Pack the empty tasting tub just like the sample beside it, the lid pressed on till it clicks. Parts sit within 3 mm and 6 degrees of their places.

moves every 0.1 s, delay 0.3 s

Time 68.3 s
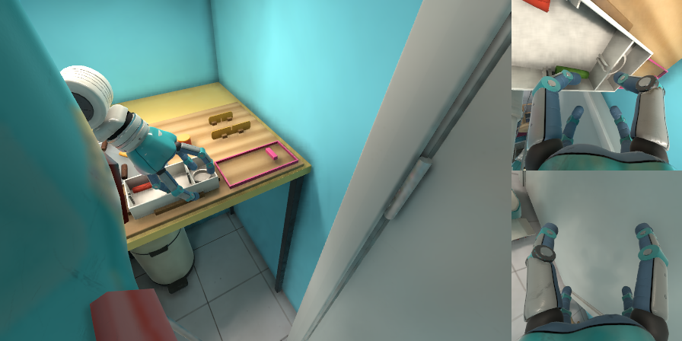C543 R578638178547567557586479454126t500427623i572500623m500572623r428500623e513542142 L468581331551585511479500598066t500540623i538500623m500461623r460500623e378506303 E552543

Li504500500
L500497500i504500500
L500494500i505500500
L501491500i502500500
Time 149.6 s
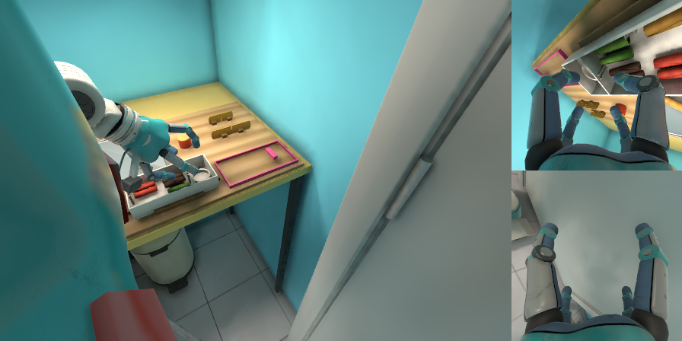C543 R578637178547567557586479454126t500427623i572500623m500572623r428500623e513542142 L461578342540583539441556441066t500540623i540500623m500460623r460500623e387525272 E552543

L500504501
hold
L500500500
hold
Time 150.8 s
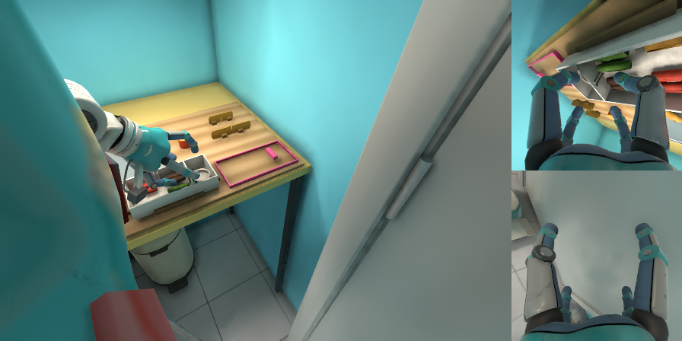C543 R578637178547567557586479454126t500427623i572500623m500572623r428500623e513542142 L461581341539582543445558439066t500540623i540500623m500460623r460500623e390527268 E552543

L500489500
L500492500
L500496500
hold
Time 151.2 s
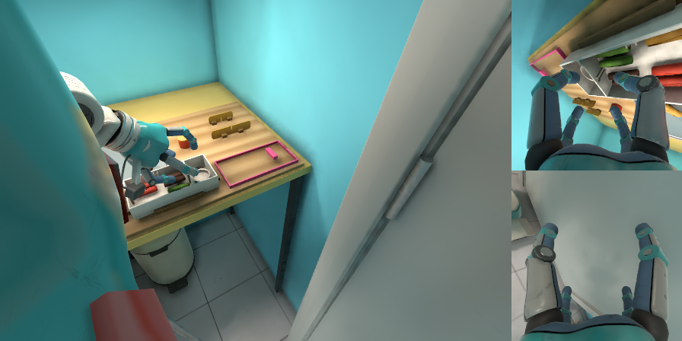C543 R578637178547567557586479454126t500427623i572500623m500572623r428500623e513542142 L461578341539582543445558440066t500540623i540500623m500460623r460500623e389526268 E552543

hold
hold
L495499502493495502500t500492500i492500500m500508500r508500500
L488499505486489505500t500489500i488500500m500512500r512500500
L482499509478482506500t500488500i488500500m500512500r512500500
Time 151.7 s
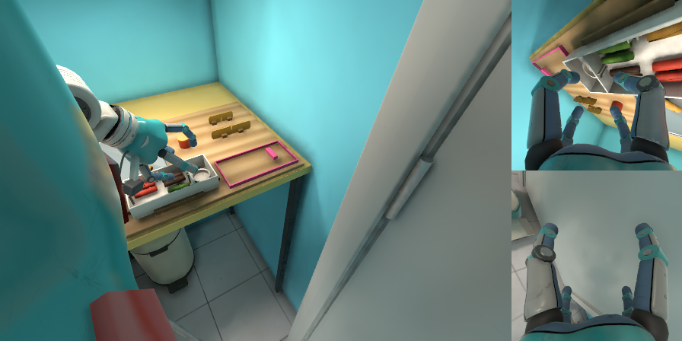C543 R578637178547567557586479454126t500427623i572500623m500572623r428500623e513542142 L461577341539582543445558439066t500540623i540500623m500460623r460500623e388526269 E552543

L477501511471477505500t500489500i488500500m500512500r512500500
L473502512466474502500t500498500i496500499m500504499r505500499
L471503512464471498500t500491497i485500495m500514495r515500495
L470504511465469492500t500497500i497500500m500503500r502500500
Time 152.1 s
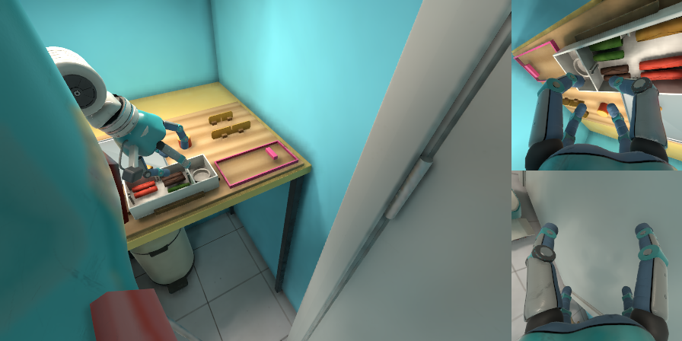C543 R578637178547567557586479454126t500427623i572500623m500572623r428500623e513542142 L456577343528591531453542422047t500530623i530500623m500470623r470500623e390528275 E552543

L471506511467469487500t500492497i488500496m500511496r511500496e511506515
L472506510472470484500t500501501i502500502m500498502r498500502e511506509
L474507509477473484500t500497500i495500499m500504499r505500499
L481506506486483490500t500490496i486500493m500514494r514500493
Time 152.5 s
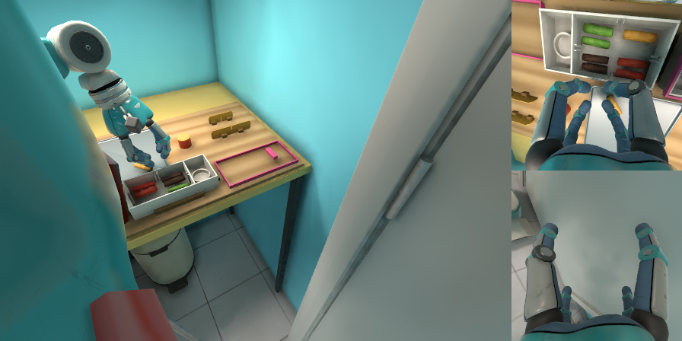C543 R578637178547567557586479454126t500427623i572500623m500572623r428500623e513542142 L443579347526596493492495400028t500522622i519500621m500481621r481500621e394530288 E552543

L488504503t500499500i499500500m500501500r501500500
L494501502t500504502i508500503m500493503r493500503
L497500501m500489505
L499500501
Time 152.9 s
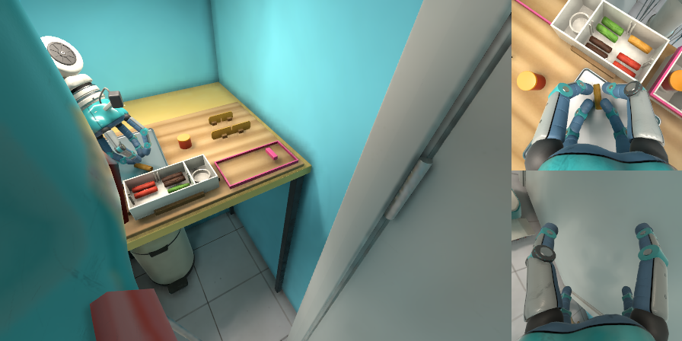C543 R578638178547567557586479454126t500427623i572500623m500572623r428500623e513542142 L434582350551583476523460411018t500517621i514500620m500485620r486500620e397532292 E552543

Li503500501
hold
hold
L500505499500495500500r499500500
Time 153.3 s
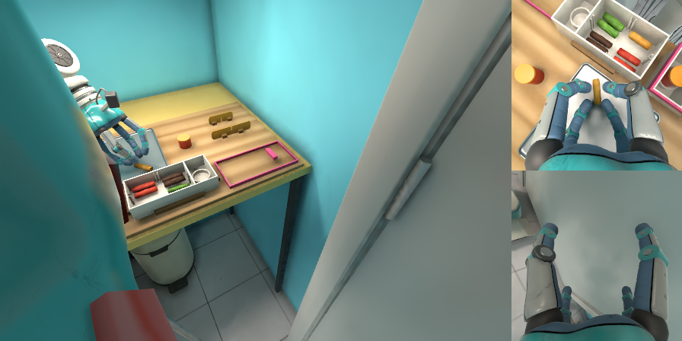C543 R578638178547567557586479454126t500427623i572500623m500572623r428500623e513542142 L432583350551583476523460411028t500521623i520500623m500480623r481500623e397531292 E552543

L500510498500491500500
L499510498500493500500
L500507499
L500505500
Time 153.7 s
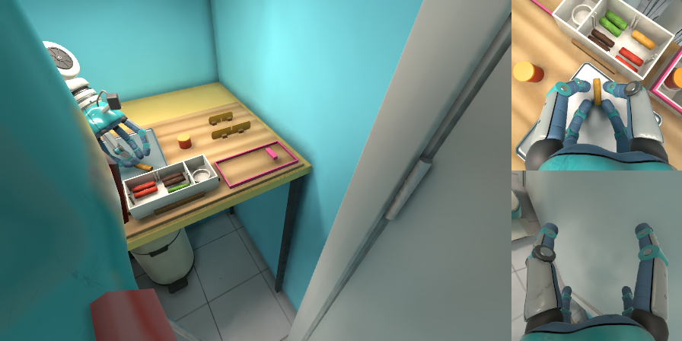C543 R578638178547567557586479454126t500427623i572500623m500572623r428500623e513542142 L432585350552583479528460413029t500521623i521500623m500479623r479500623e397532291 E552543

hold
L500501500r499500501
Lt500496500i496500500m500503501r502500501
Lm500504501r503500501
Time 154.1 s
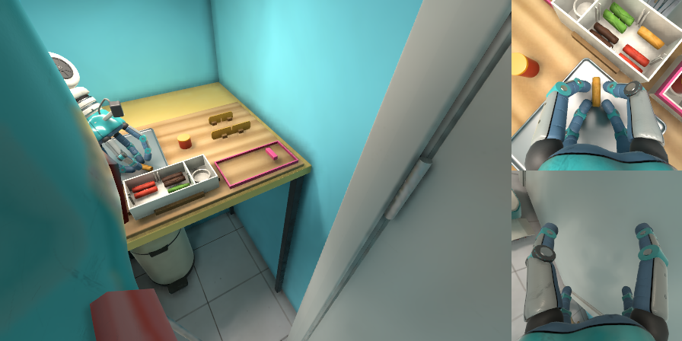C543 R578638178547567557586479454126t500427623i572500623m500572623r428500623e513542142 L432587350553583481531460414028t500521623i521500623m500480623r480500622e398533289 E552543

Lt500495500i495500500r503500501
Lt500499500i499500500m500501500r501500500
Lt500497498i495500497m500505497r505500497
Lt500497498i494500497m500507496r507500497
Lt500497498i494500497
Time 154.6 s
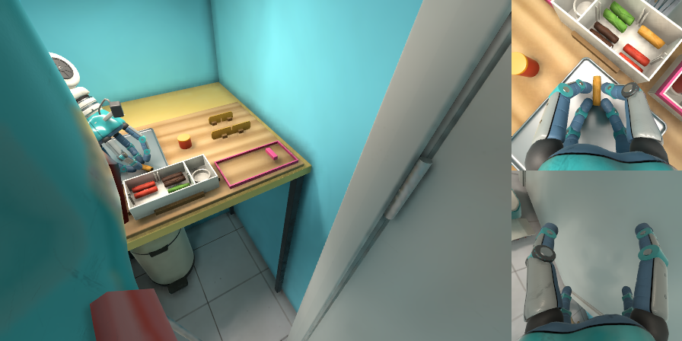C543 R578638178547567557586479454126t500427623i572500623m500572623r428500623e513542142 L432587350553583481531461414021t500517623i518500623m500483623r482500623e398533289 E552543

Lm500506497
hold
hold
hold
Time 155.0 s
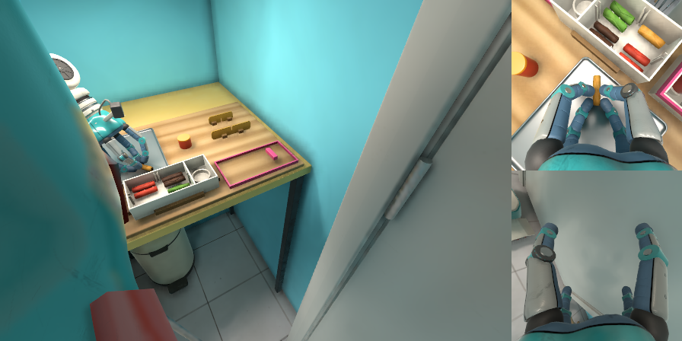C543 R578638178547567557586479454126t500427623i572500623m500572623r428500623e513542142 L432588350553583481531460414016t500514621i512500620m500484622r484500622e398533289 E552543

hold
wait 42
L500493500
L501487499499498501500
L504481494495493506500
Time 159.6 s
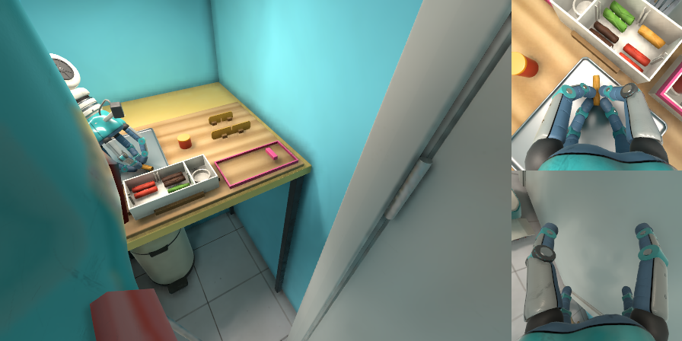C543 R578638178547567557586479454126t500427623i572500623m500572623r428500623e513542142 L432588350553583481531460414015t500513621i511500620m500485622r485500622e398533289 E552543

L509478487489487512500
L514477480484478520500
L518479476481471526500e508506497
L520485473481467529500e513509500
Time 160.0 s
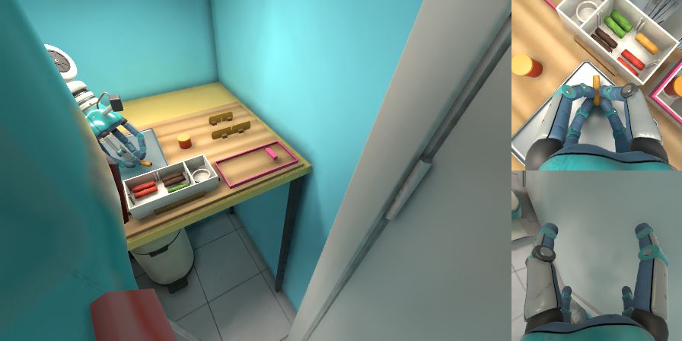C543 R578638178547567557586479454126t500427623i572500623m500572623r428500623e513542142 L433583349551584481536459416015t500513621i511500620m500485622r485500622e397533288 E552543

L520492473483466530500e504502508
L519500474486466530500e493493516
L517506477490469528500e491489521
L513509482494479519500e493491516
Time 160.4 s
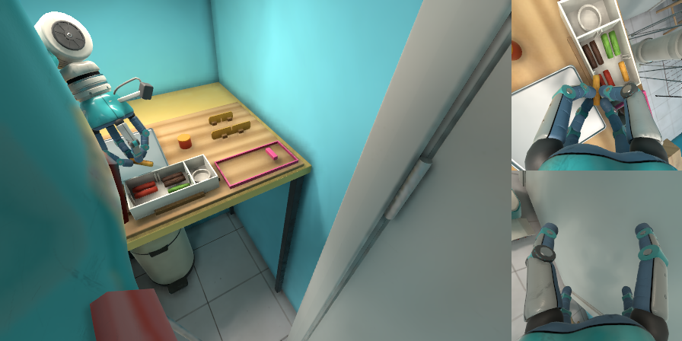C543 R578638178547567557586479454126t500427623i572500623m500572623r428500623e513542142 L439575340527593474577463448015t500513621i511500620m500485622r485500622e399535287 E552543

L508509488497491508500e493492509
L504507493e493493504
L501504497500499500500e494495503
Le496497502
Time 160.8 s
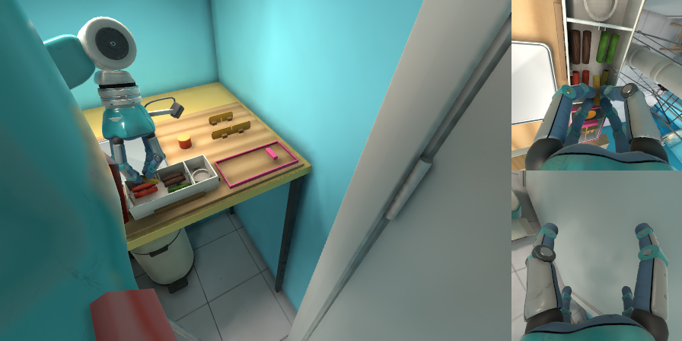C543 R578638178547567557586479454126t500427623i572500623m500572623r428500623e513542142 L445577330502594467599494489015t500513621i511500620m500485622r485500622e397531294 E552543

L501500500
hold
L500499500
hold
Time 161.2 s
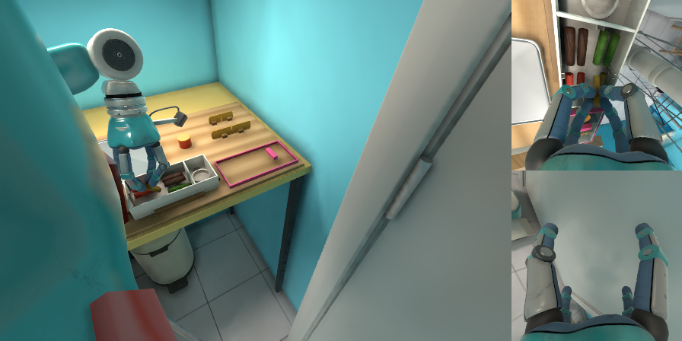C543 R578638178547567557586479454126t500427623i572500623m500572623r428500623e513542142 L446579328501594466600496492015t500513621i511500620m500485622r485500622e394529295 E552543

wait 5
L497501498502501494500e489492494
L494503497503503489500e481486489
L495504497503502492500e486489491
L498505499
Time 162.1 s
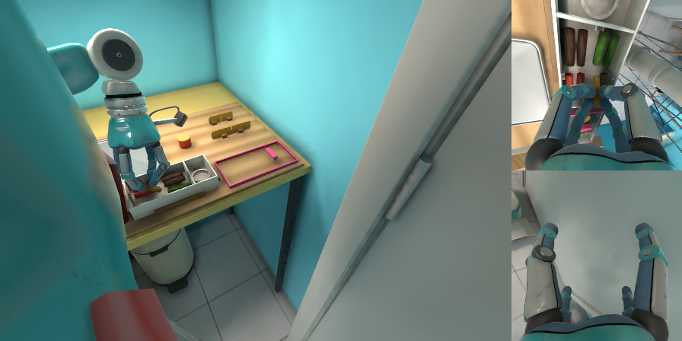C543 R578638178547567557586479454126t500427623i572500623m500572623r428500623e513542142 L446579328502594466600495492015t500513621i511500620m500485622r485500622e394529295 E552543

L501505500
L501505500
L500503500
hold
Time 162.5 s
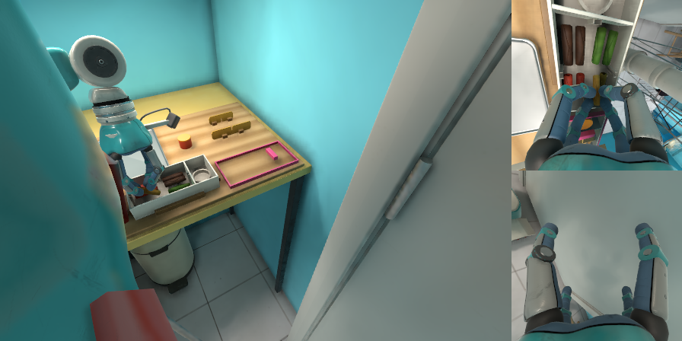C543 R578638178547567557586479454126t500427623i572500623m500572623r428500623e513542142 L445582327511595470598486489015t500513621i511500620m500485622r485500622e389525292 E552543

Lt500502501i503500501m500503499r502500499
Lt500505502i507500503m500498501r498500500
Lt500507502i510500503m500494501r494500501
Lt500506502m500494501
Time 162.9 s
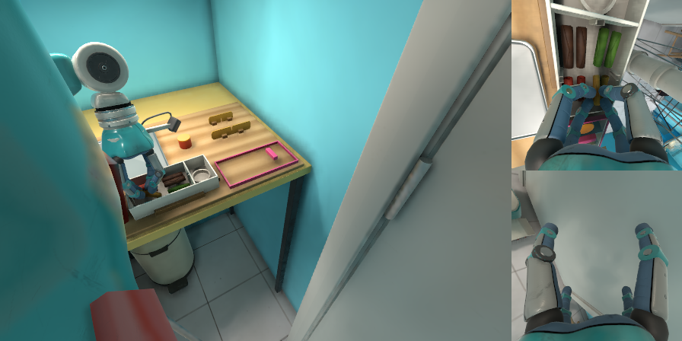C543 R578638178547567557586479454126t500427623i572500623m500572623r428500623e513542142 L445583327511595469598486489015t500513621i511500620m500485622r485500622e390526292 E552543

Lm500495501r495500501
Lm500498501r498500501
Lm500499500r499500500
hold
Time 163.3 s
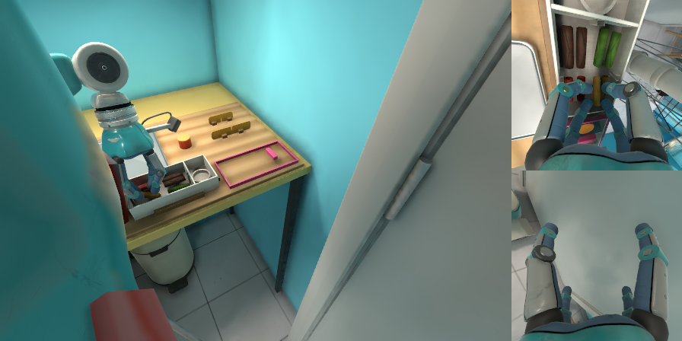C543 R578638178547567557586479454126t500427623i572500623m500572623r428500623e513542142 L445583327511595469598486489026t500520623i519500622m500481623r480500623e390526292 E552543

hold
L500496500
L500492500500502499500t500504500i504500500m500495500r496500500
L501491500503510496500t500513500i513500500m500487500r488500500
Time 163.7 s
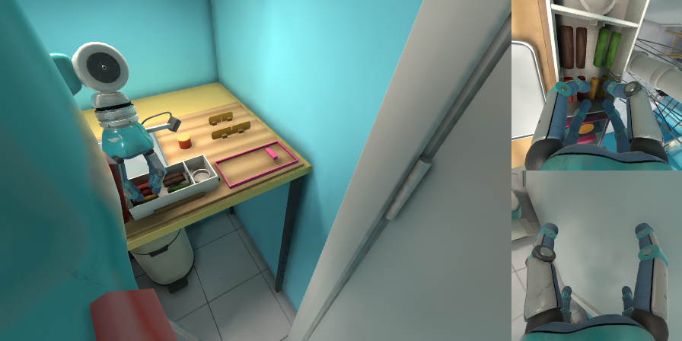C543 R578638178547567557586479454126t500427623i572500623m500572623r428500623e513542142 L445583327511595469598486489029t500521623i521500623m500479623r478500623e389526292 E552543

L502493500507520493500t500518499i518500500m500482500r483500500
L503494500512532490500
L504494500515541488500t500507500r491500500
L504494500517546489500i504500500
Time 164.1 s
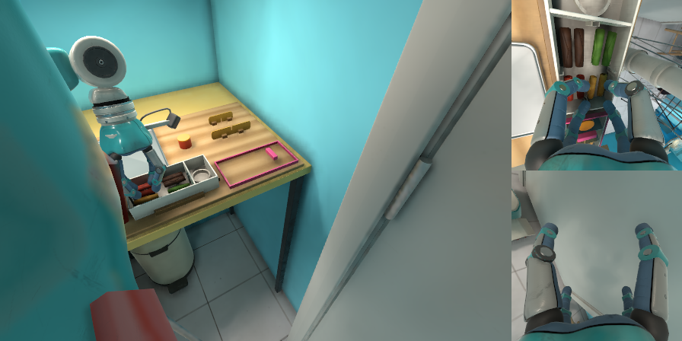C543 R578638178547567557586479454126t500427623i572500623m500572623r428500623e513542142 L445581327511595470597483483038t500526624i525500623m500475623r475500623e388524292 E552543

L505495500518547490500
L505496500518548491500
L504497500519549493500
L504497500520549495500
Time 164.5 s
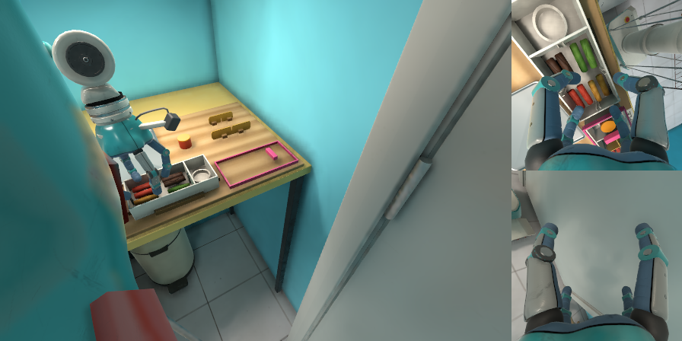C543 R578638178547567557586479454126t500427623i572500623m500572623r428500623e513542142 L447579328513598483570479431065t500539623i539500623m500461623r461500623e383518293 E552543

L505497500520549497500e490475514
L505498500520549500500e492476517
L504499500521548502500e495478517
L505500500521547503500
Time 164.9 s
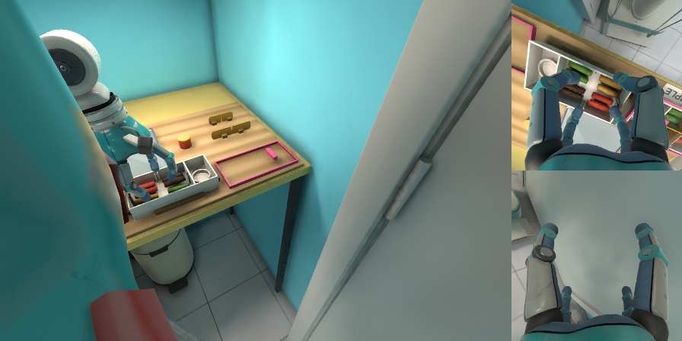C543 R578638178547567557586479454126t500427623i572500623m500572623r428500623e513542142 L449578328518598499505498400066t500539623i539500623m500460623r461500623e377508296 E552543

L505501500521546504500
L504501500519541505500
L503501500516533506500
L503501500509519504500
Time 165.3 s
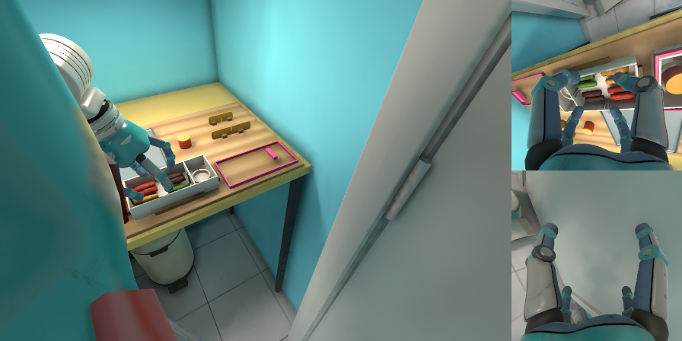C543 R578638178547567557586479454126t500427623i572500623m500572623r428500623e513542142 L451578329522596515438525426066t500539623i539500623m500460623r461500623e375499303 E552543

L502501501503507501500
L501501501
L501501500
hold
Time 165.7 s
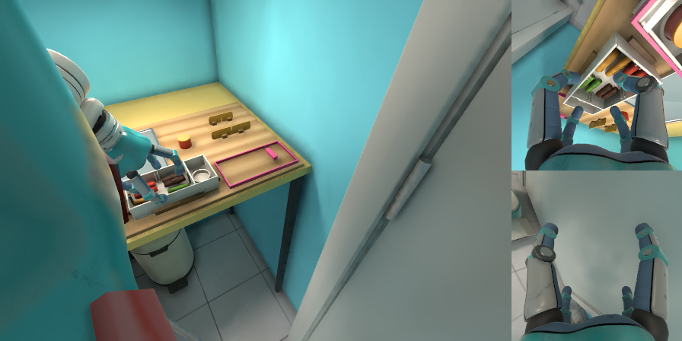C543 R578638178547567557586479454126t500427623i572500623m500572623r428500623e513542142 L453579329525594525410532470066t500539623i539500623m500460623r461500623e375495308 E552543

hold
hold
L500504501500499500500
L500509502499498500500
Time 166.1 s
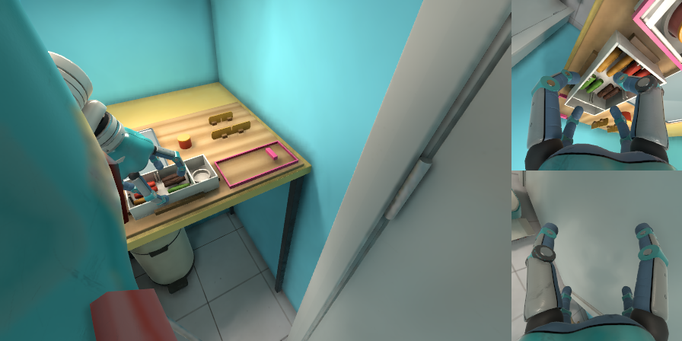C543 R578638178547567557586479454126t500427623i572500623m500572623r428500623e513542142 L453579329525593525410532471066t500539623i539500623m500460623r461500623e376496308 E552543

L501509502
L500505501
Lt500502500
L500502500t500503500
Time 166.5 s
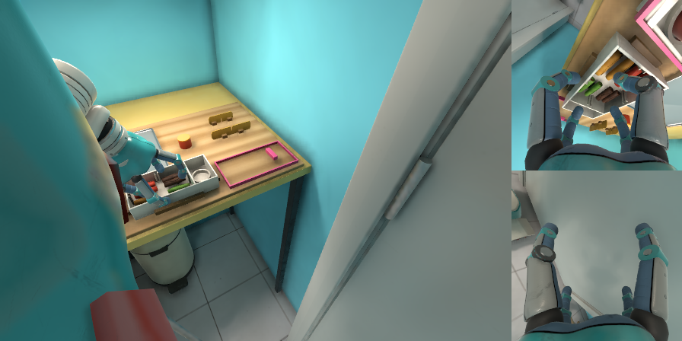C543 R578638178547567557586479454126t500427623i572500623m500572623r428500623e513542142 L453582330525594525411532469065t500538623i539500623m500460623r461500623e376498308 E552543

L501501500t500504500
L503501500t500505501
L504501499t500505501
L504501499t500505501
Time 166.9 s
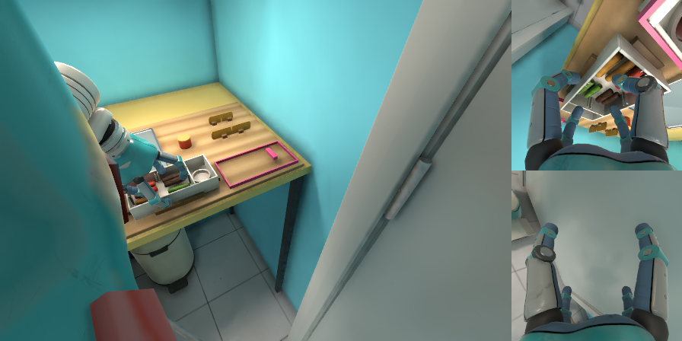C543 R578638178547567557586479454126t500427623i572500623m500572623r428500623e513542142 L453583330524594525410532469063t500537622i539500623m500460623r461500623e377499308 E552543

L502501501501500500500
L501500501t500504501
L501498500
L500495500
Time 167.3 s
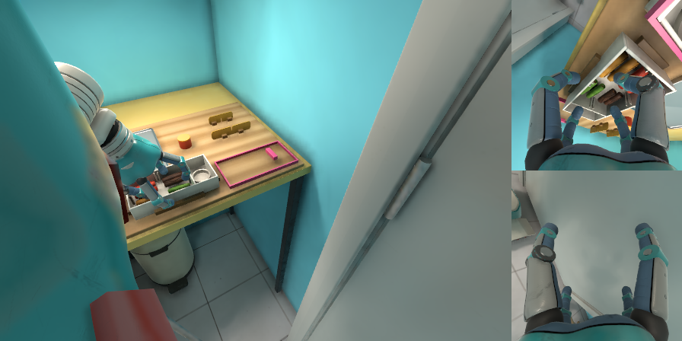C543 R578638178547567557586479454126t500427623i572500623m500572623r428500623e513542142 L455583329524594525410531469066t500540623i539500623m500460623r461500623e377500308 E552543

L500491500t500502501
L500488500t500499500
L500491500t500497500
hold
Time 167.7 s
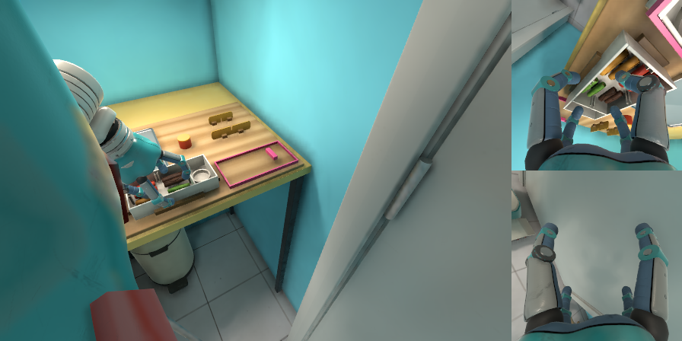C543 R578638178547567557586479454126t500427623i572500623m500572623r428500623e513542142 L455582329524594525410531469069t500543624i539500623m500460623r461500623e377500308 E552543

hold
L500499500
hold
hold
L499500499499507504500
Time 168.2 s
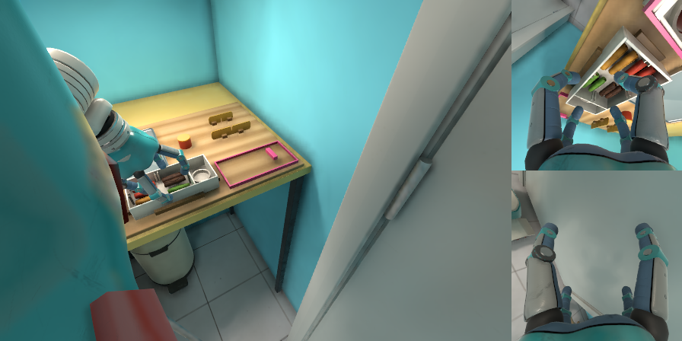C543 R578638178547567557586479454126t500427623i572500623m500572623r428500623e513542142 L455579329524594525410532469067t500540624i539500623m500460623r461500623e377498309 E552543

L498502497499515508500
L498504496500523513500
L497506494501528516500
L496506493503530517500
L496505493504528516500
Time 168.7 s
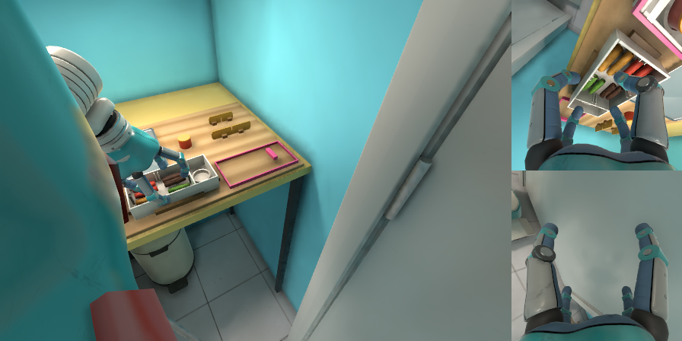C543 R578638178547567557586479454126t500427623i572500623m500572623r428500623e513542142 L454580329522595522406526478067t500540624i539500623m500460623r461500623e378496313 E552543

L497504495503519511500
L498502497502511506500
L499501498501504503500
L499500498
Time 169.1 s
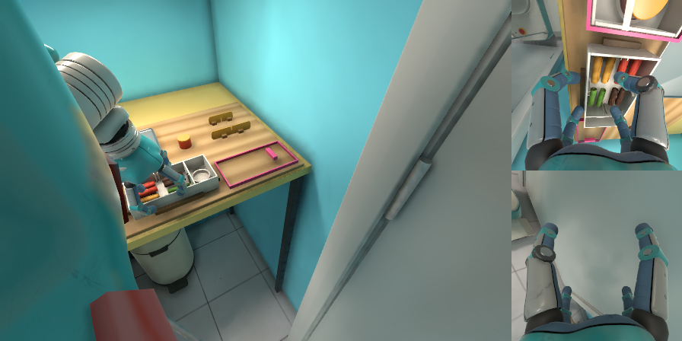C543 R578638178547567557586479454126t500427623i572500623m500572623r428500623e513542142 L452582326507598520402503520067t500540624i539500623m500460623r461500623e385496323 E552543

L500500499500500500500
hold
hold
hold
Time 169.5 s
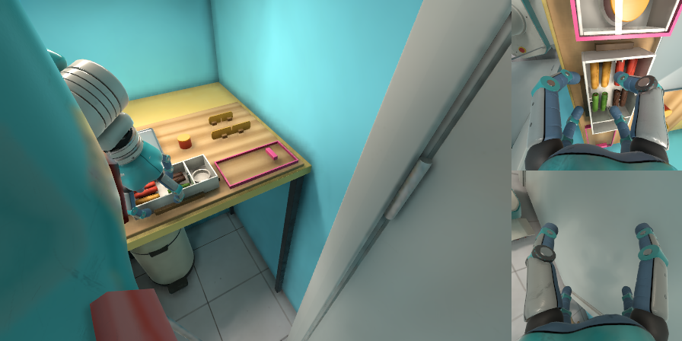C543 R578638178547567557586479454126t500427623i572500623m500572623r428500623e513542142 L452583325503598521404497529067t500540624i539500623m500460623r461500623e386498324 E552543

L500503500
L501507500
L501507500
L500504500
hold
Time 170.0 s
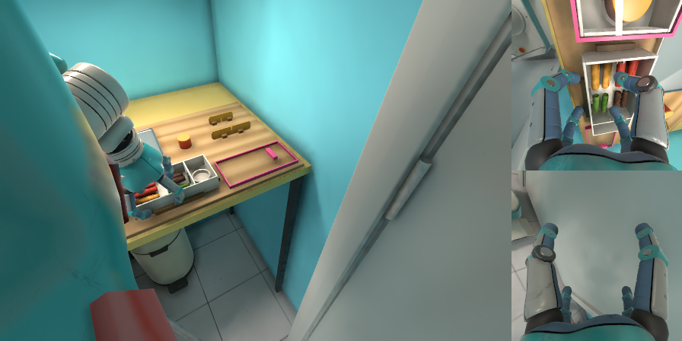C543 R578638178547567557586479454126t500427623i572500623m500572623r428500623e513542142 L452585325503598521404497529067t500540624i539500623m500460623r461500623e386498324 E552543

L500500500
hold
L501500500
L502500499
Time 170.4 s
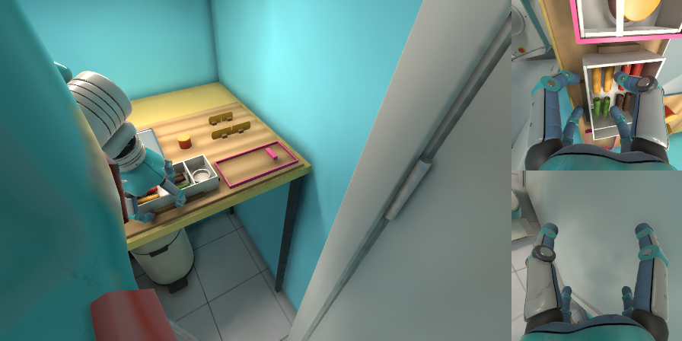C543 R578638178547567557586479454126t500427623i572500623m500572623r428500623e513542142 L452586325503598521404497530067t500540624i539500623m500460623r461500623e387500323 E552543

hold
hold
L500498500
L500496500
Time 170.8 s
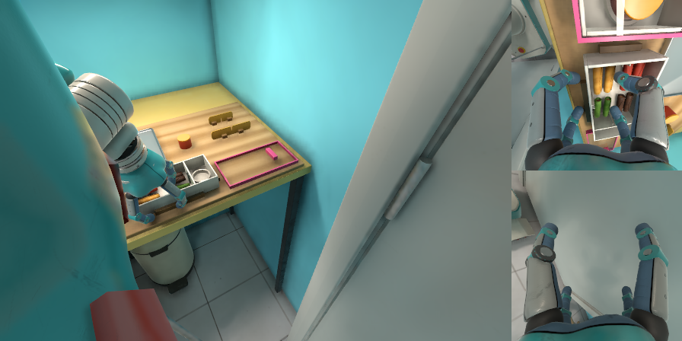C543 R578638178547567557586479454126t500427623i572500623m500572623r428500623e513542142 L452587325503598521404497529067t500540624i539500623m500460623r461500623e387501323 E552543

L500493500
L500490500
L500489499
hold
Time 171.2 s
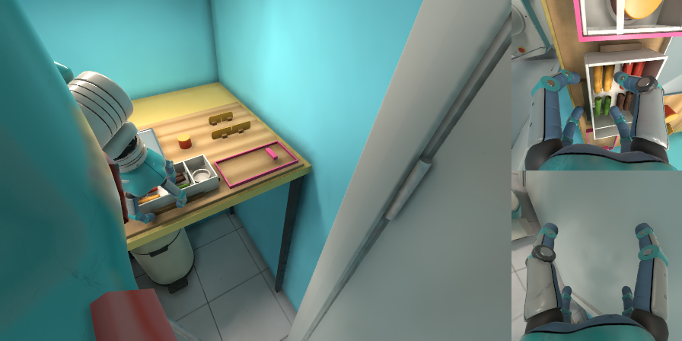C543 R578638178547567557586479454126t500427623i572500623m500572623r428500623e513542142 L452586325503598521404497530067t500540624i539500623m500460623r461500623e387500323 E552543

L500497500
hold
hold
hold
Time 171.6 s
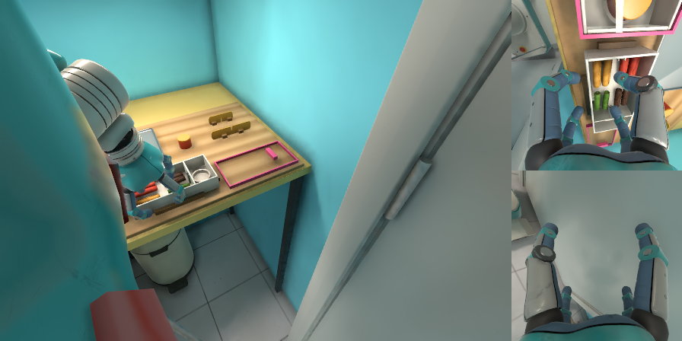C543 R578638178547567557586479454126t500427623i572500623m500572623r428500623e513542142 L452583324503598521404497529067t500540624i539500623m500460623r461500623e387498324 E552543

L500493500
L500488500
L500490500
hold
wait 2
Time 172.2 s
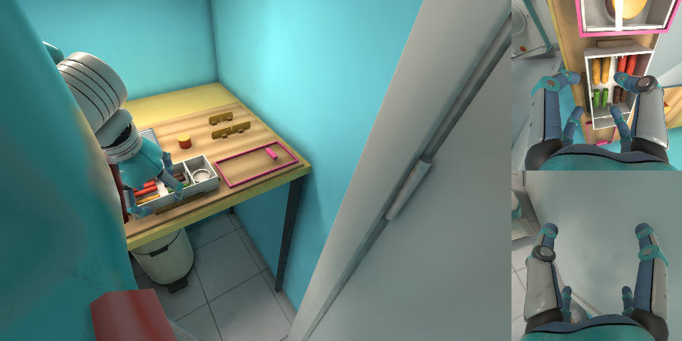C543 R578638178547567557586479454126t500427623i572500623m500572623r428500623e513542142 L453581325504598521404497529067t500540624i539500623m500460623r461500623e386497325 E552543

Le497505493
Le492513482
Le490518475
Le490520471
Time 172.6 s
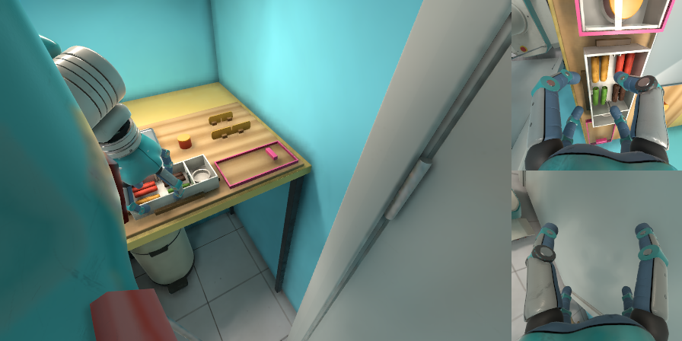C543 R578638178547567557586479454126t500427623i572500623m500572623r428500623e513542142 L453580325503598521404497529067t500540624i539500623m500460623r461500623e386496325 E552543

L500499500e492522468
Le494523466
Le496521468
hold
